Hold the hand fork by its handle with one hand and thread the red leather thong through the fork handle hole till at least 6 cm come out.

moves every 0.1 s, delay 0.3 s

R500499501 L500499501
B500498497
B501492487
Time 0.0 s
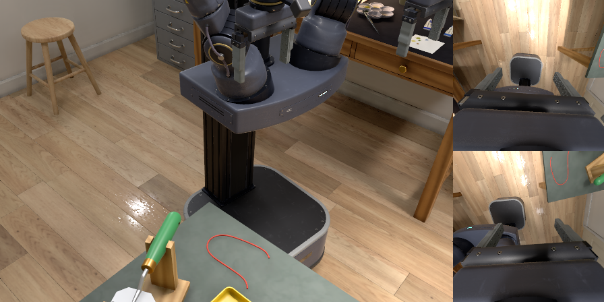C539 R520609448500600500423500436110e464550503 L603608472500600500423500436110e600547550

B502484475
R498500500 L498500500 B504475462
B504468450
B504461440
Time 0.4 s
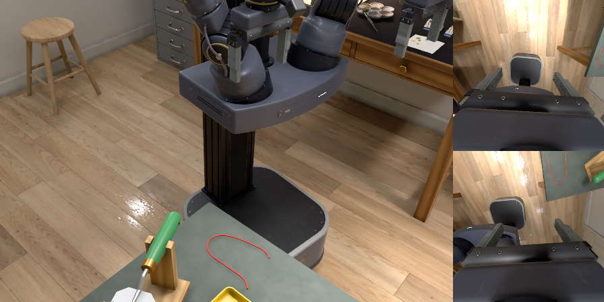C539 R516609447500600500422500438110e463550503 L600608469500600500422500438110e599547549

B504456431
B505452425
L499499501 B505450422
B505449422
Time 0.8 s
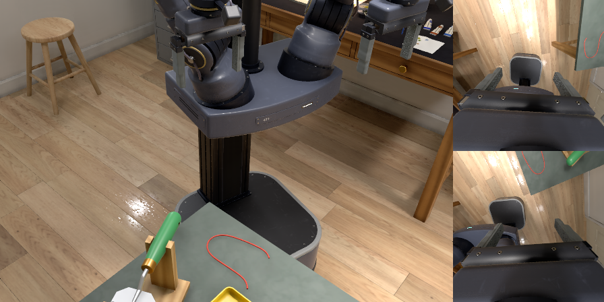C539 R489609441500600500413500450110e447550504 L576608450500600500413500450110e588547531

B504449421
B504451425
B504455430
B505459435
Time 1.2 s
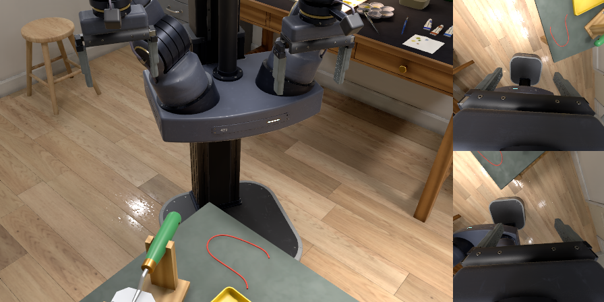C539 R448609439500600500404500471110e422550511 L534608429500600500404500471110e565547505

B504465444
B504471456
B503480469
B502488481
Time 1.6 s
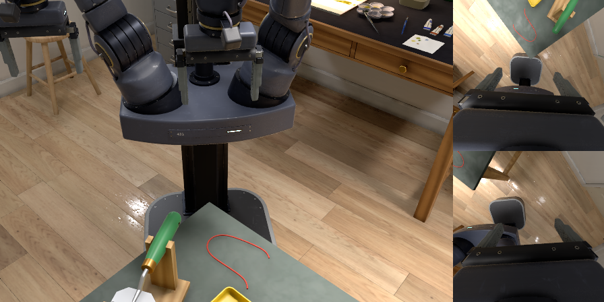C539 R412609446500600500400500491110e400550522 L495608419500600500400500491110e540547487

hold
hold
hold
hold
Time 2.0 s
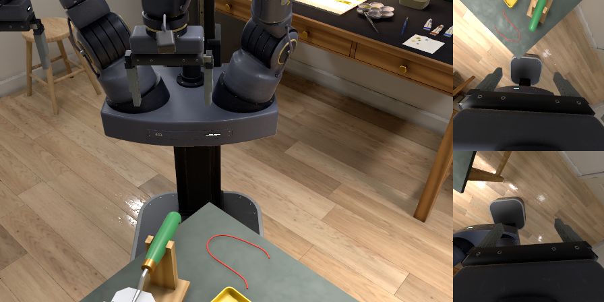C539 R399609450500600500400500499110e391550528 L479608416500600500400500499110e526547480

hold
hold
hold
R508506491500500494494 L504505498500506500493
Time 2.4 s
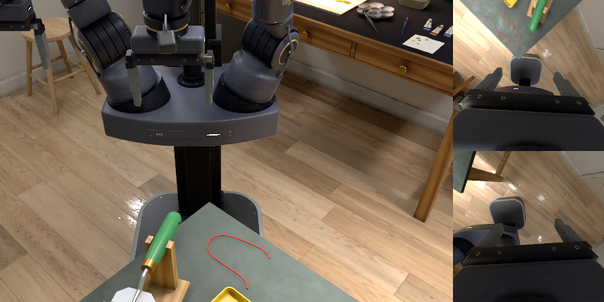C539 R399609450500600500400500499110e391550528 L479608416500600500400500499110e526547479

R517513478500500487483 L508512494500514500478
R527521464500500480500 L512521488500523500500
R533526456500501475482 L515527485500528500463
R537529449500501471500 L516530484500532500500
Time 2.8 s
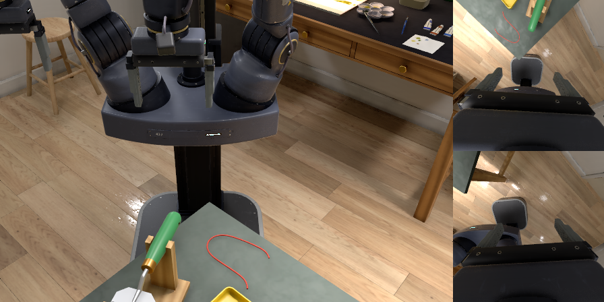C539 R401611448506600500400506499108e391549527 L480609416500600500400500505110e526547479

R537529447499501470489 L517530484500533500468
R535528448498502471500 L517528485500532501500
R534528449498502471490 L516529485500532501484
R535527449499501470500 L516529485499532500500
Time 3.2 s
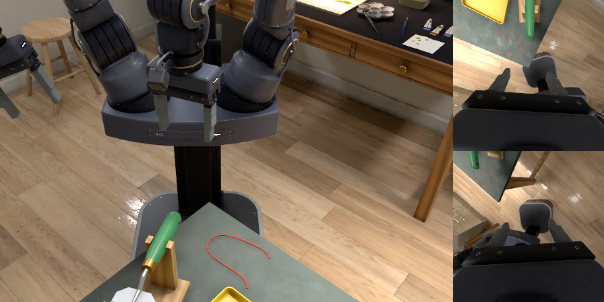C539 R414622428541591501409541499076e403543505 L485621409501600500410500544069e529549474

R535527448499501470493 L515530485499533500488
R534527449499501470500 L515529485500532500500
R533527451499501470496 L515529485500532500492
R532529451499502469500 L515530486499532500500
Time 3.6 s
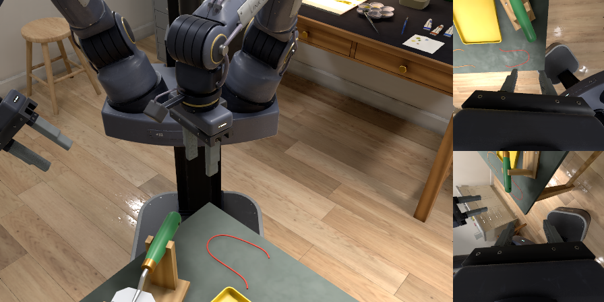C539 R428634406574567499433574500055e409551473 L492633402500600500440500580039e532553467

R531529453499502470500 L515531487499532500496
R536528457500501471500 L514531487500532500500
R541524464500501474500 L512532488500532500500
R544515477499501483500e514549479 L511533490500532500500
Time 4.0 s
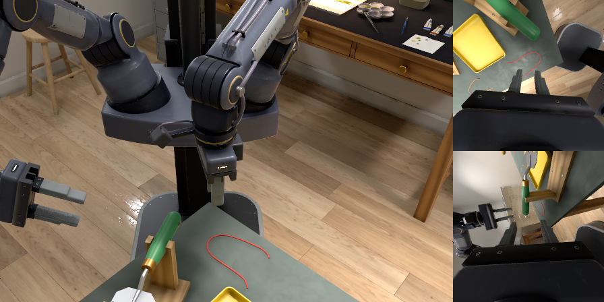C539 R441646385595530498470595500050e404575448 L498646396500600500482500598022e536559460

R543507489499502492500e520521488 L510534491499533500500
R535499497 L508533493499532501500
R526499500 L506536496500531501500
R513498500500500500500 L504536497500521500500
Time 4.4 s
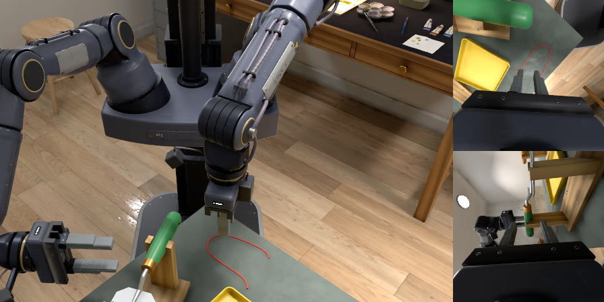C539 R457655372600501498499600500050e405604434 L503660390500600501528499596022e539567452

L502537499499512500500
L501530500499505500500
L501522501
L500510501
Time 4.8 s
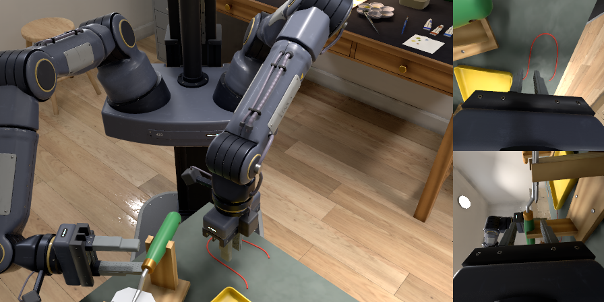C539 R466655371600500497500600500050e410603432 L505675388500600500561500579022e542576445

hold
hold
L500499501
hold
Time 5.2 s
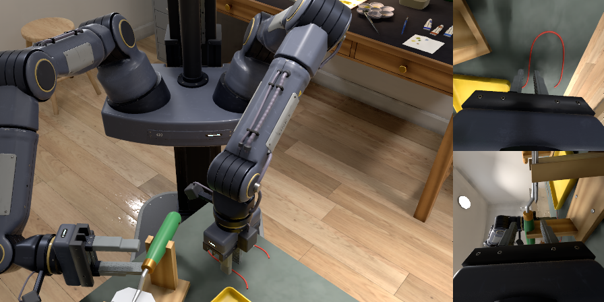C539 R466655371600500497500600500050e410603432 L505684388500600500564500577022e542581442

hold
R500499502
L500499502
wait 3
L500500501500500500496
L500502502
L499504502
L499505503
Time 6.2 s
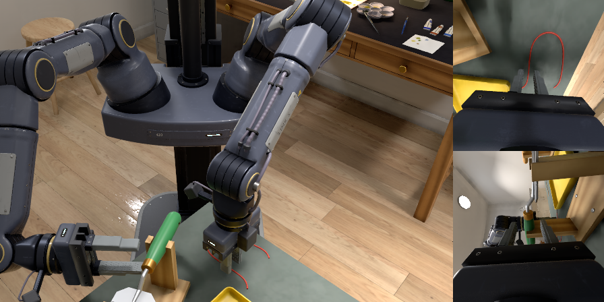C539 R466655371600500497500600500050e410603432 L505684388500600500564500577022e542580442

L499506502500499499500
L500506502
L500505501500500500500
L501505501
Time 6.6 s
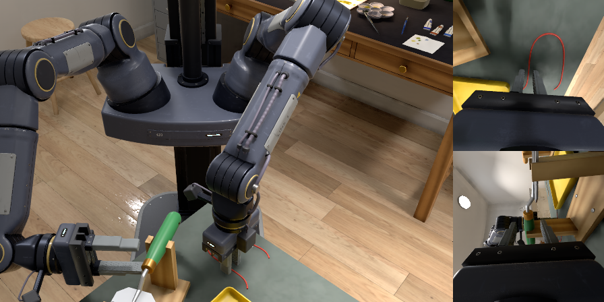C539 R466655371600500497500600500050e410603432 L504685389500600500564500577018e541581442

L500499501
L501499501
hold
hold
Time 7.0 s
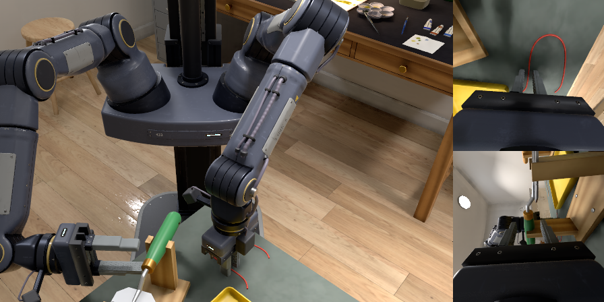C539 R466655372600500497500600500050e410603432 L504687389500600500563500578017e541582441

hold
hold
L500500501
L500500501500500500482
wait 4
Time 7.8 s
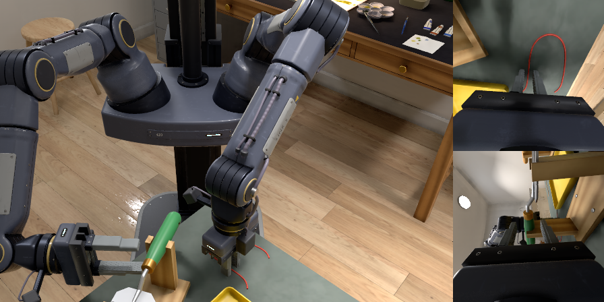C539 R466655371600500497500600500050e410603432 L504687389500600500563500578018e541582441

hold
hold
hold
R504499501 L500489501499499502500
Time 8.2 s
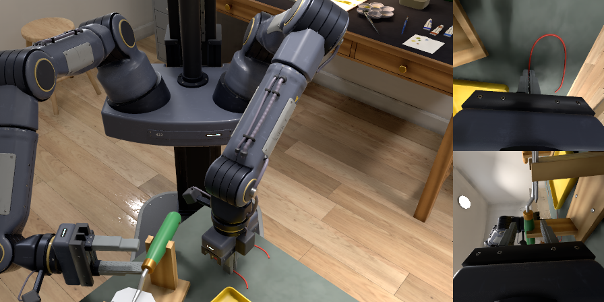C539 R466655371600500497500600500050e410603432 L504687389500600500563500578002e541582441

R508499501500500500496 L500477503498497505500
R514499501 L501466512495492512500
R517500501500500500495 L502465524492488518500
R517500502 L500469534490486520500
R514500502 L492474538490486521500
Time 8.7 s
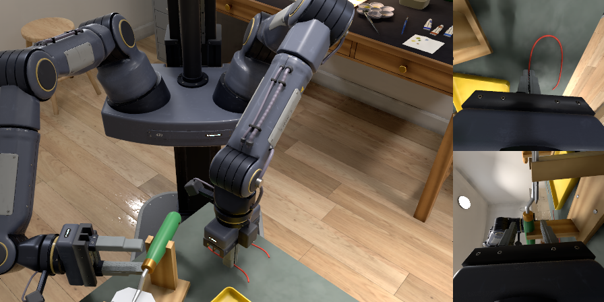C539 R468655371600500497500600500050e411603432 L504681390495600498560505580002e543579443

R509500501 L476477533491487521500
R506500500500500500491 L462476524491486522500
R503499500 L452477516491486521500
R501499501500500500477 L448477511490486521500
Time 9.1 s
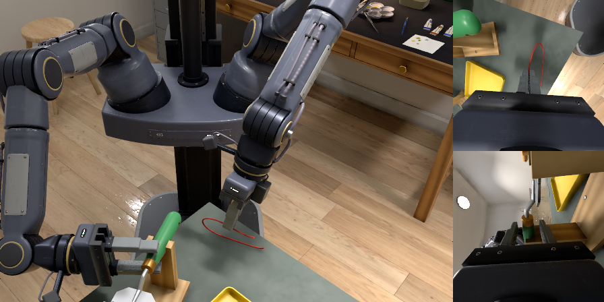C539 R475656371600500497500600500045e414603432 L502669403469593481539531587002e557565460

L447477507490486521500
L449477503490487521500
L451479497490487521500e465497490
L455481489490486521500
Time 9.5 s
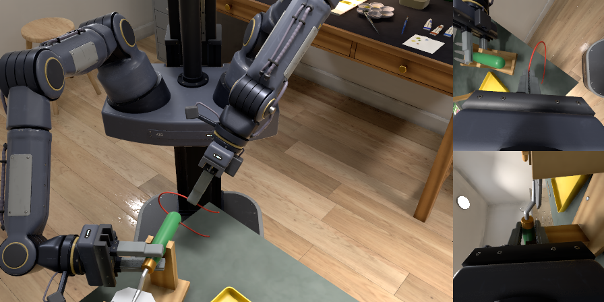C539 R476656371600500497500600500026e414603432 L483659410449576461508550586002e555558467

L466486479491487518500
L478491473492490515500
L488495474495494510500
L494497481498497505500
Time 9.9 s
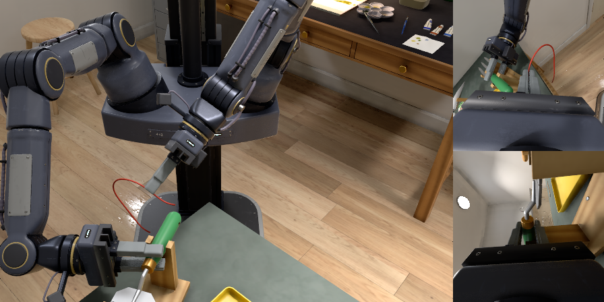C539 R476656371600500497500600500026e414603432 L463651407439553441476558578002e541556464

L497497491499499502500
L500499498
hold
hold
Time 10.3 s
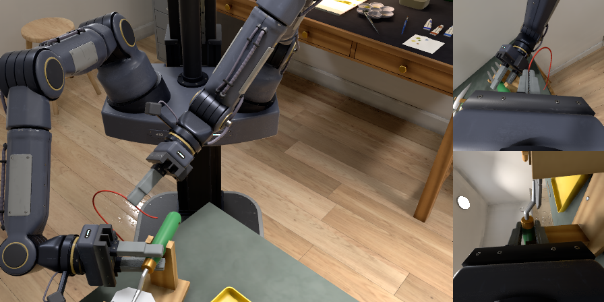C539 R476656371600500497500600500026e414603432 L458650397438542433462559572002e536562457

hold
L500499501
hold
hold
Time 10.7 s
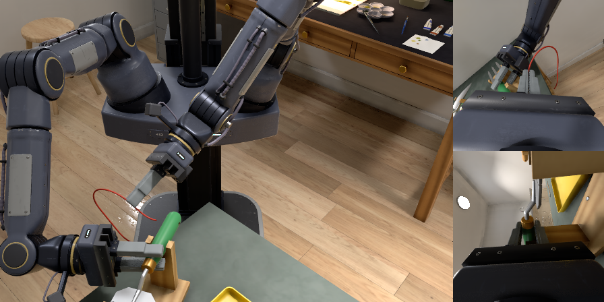C539 R476656371600500497500600500026e414603432 L458650397438542433462559572002e536562456

hold
hold
hold
hold
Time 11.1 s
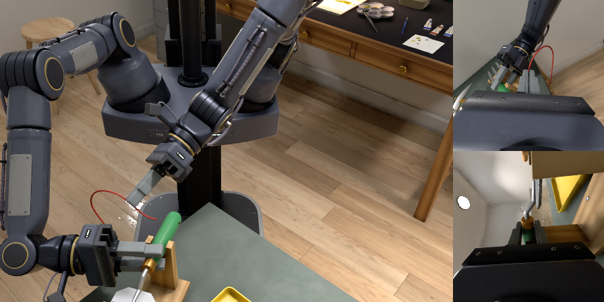C539 R476656371600500497500600500026e414603432 L458650397438542433462559572002e536562456

hold
hold
hold
hold
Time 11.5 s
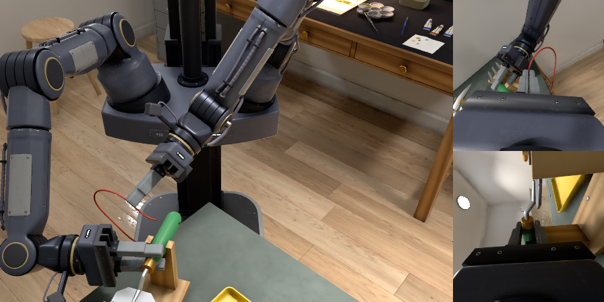C539 R476656371600500497500600500026e414603432 L458650397438542433462559572002e536562456

hold
hold
hold
hold
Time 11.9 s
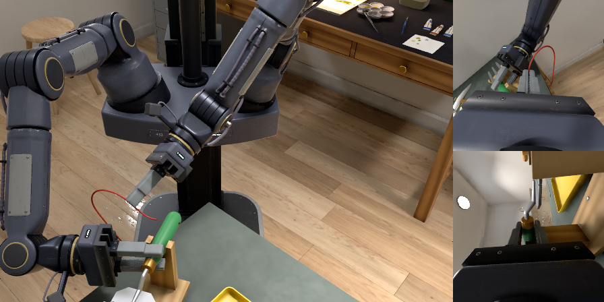C539 R476656371600500497500600500026e414603432 L458650397438542433462559572002e536562456

hold
hold
hold
hold
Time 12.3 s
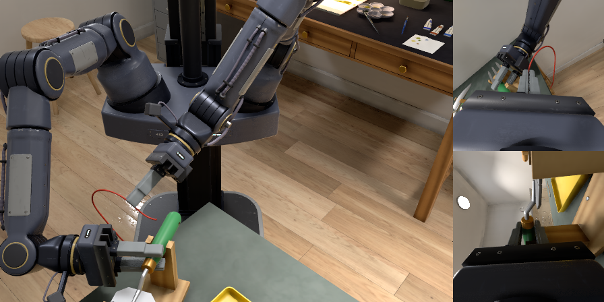C539 R476656371600500497500600500026e414603432 L458650397438542433462559572002e536562456

hold
hold
hold
hold
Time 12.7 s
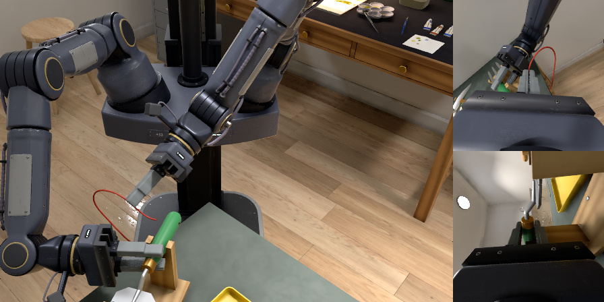C539 R476656371600500497500600500026e414603432 L458650397438542433462559572002e536562456

hold
hold
hold
hold
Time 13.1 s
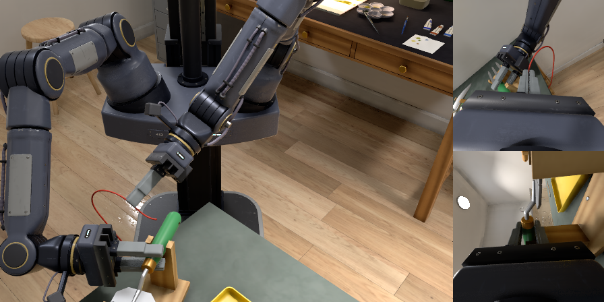C539 R476656371600500497500600500026e414603432 L458650397438542433462559572002e536562456

hold
hold
hold
hold
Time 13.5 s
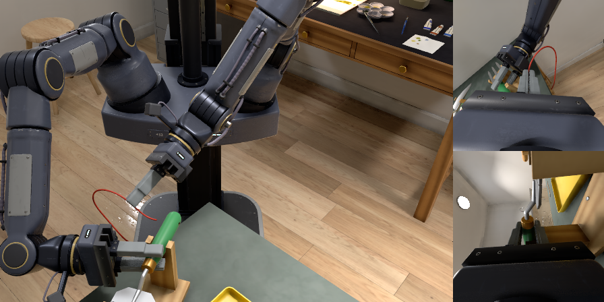C539 R476656371600500497500600500026e414603432 L458650397438542433462559572002e536562456

hold
hold
hold
hold
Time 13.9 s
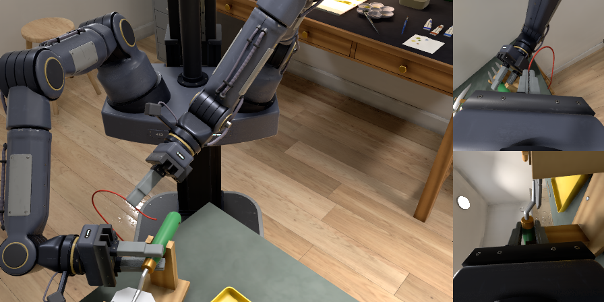C539 R476656371600500497500600500026e414603432 L458650397438542433462559572002e536562456

hold
hold
hold
hold
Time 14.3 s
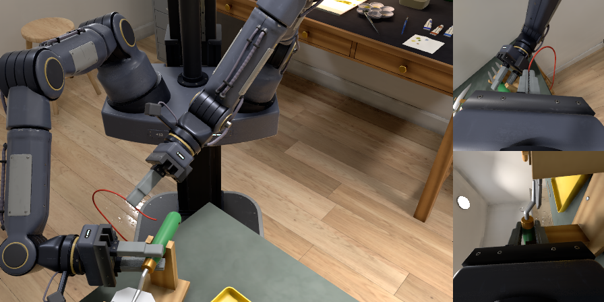C539 R476656371600500497500600500026e414603432 L458650397438542433462559572002e536562456

hold
hold
hold
hold
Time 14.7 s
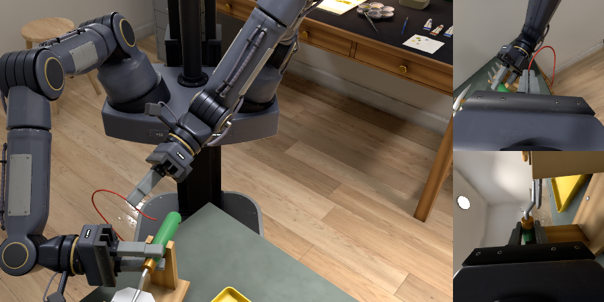C539 R476656371600500497500600500026e414603432 L458650397438542433462559572002e536562456

hold
hold
hold
hold
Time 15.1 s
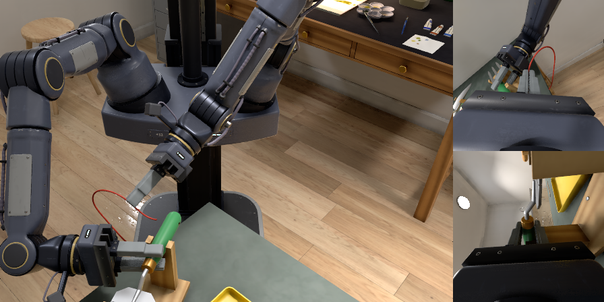C539 R476656371600500497500600500026e414603432 L458650397438542433462559572002e536562456

hold
hold
hold
L504499500499500497500
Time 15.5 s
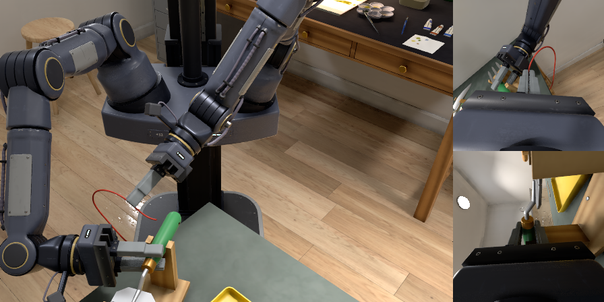C539 R476656371600500497500600500026e414603432 L458650397438542433462559572002e536562456

L508498499498500495500
L509498499498500496500
L508500499
L510500498500500499500
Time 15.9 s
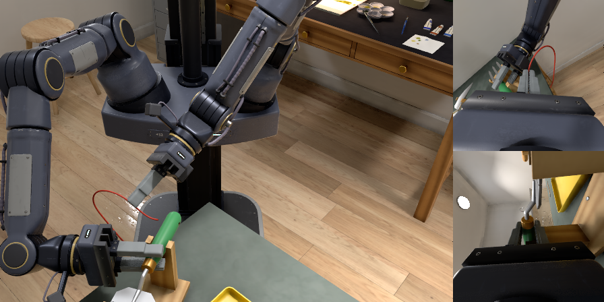C539 R476656371600500497500600500026e414603432 L459650397439543433464560571002e536562457

L512499497500500498500
L512501497498500494500
L509505498496499489500
L507506499495499484500
